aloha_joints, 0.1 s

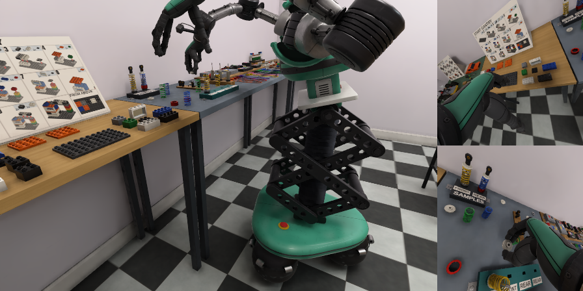R joints 132 14 -109 98 82 -94 119, 538 -17 912, 1 0 -100, 77 -64 1, 23, tips 15 27 124, 23 65 125, 7 66 125, -10 41 60, -22 41 55. L joints 120 114 -68 130 92 -89 27, 361 431 1020, -1 -1 -100, -98 -19 2, 96, tips 15 12 123, 21 -106 124, 4 -106 125, -13 -107 122, -28 -104 102. Torso joints 147. Base. Camera 90 1010 1042, 28 -87 -41, -95 -30 -3
[2.089, 1.985, -1.184, 2.270, 1.611, -1.553, 0.475, 1.00, 0.015, 0.012, 0.123, 0.021, -0.106, 0.124, 0.004, -0.106, 0.125, -0.013, -0.107, 0.122, -0.028, -0.104, 0.102, 2.295, 0.252, -1.900, 1.714, 1.424, -1.638, 2.084, 0.24, 0.015, 0.027, 0.124, 0.023, 0.065, 0.125, 0.007, 0.066, 0.125, -0.010, 0.041, 0.060, -0.022, 0.041, 0.055, 0.147, 0.000, 0.000, 0.000]

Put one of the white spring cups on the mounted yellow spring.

[2.090, 1.986, -1.182, 2.270, 1.611, -1.554, 0.475, 1.00, 0.015, 0.012, 0.123, 0.021, -0.106, 0.124, 0.004, -0.106, 0.125, -0.013, -0.107, 0.122, -0.028, -0.104, 0.102, 2.354, 0.243, -1.831, 1.795, 1.507, -1.718, 2.146, 0.08, 0.015, 0.031, 0.123, 0.023, 0.064, 0.124, 0.007, 0.064, 0.124, -0.010, 0.041, 0.060, -0.022, 0.041, 0.054, 0.147, 0.000, 0.000, 0.000]
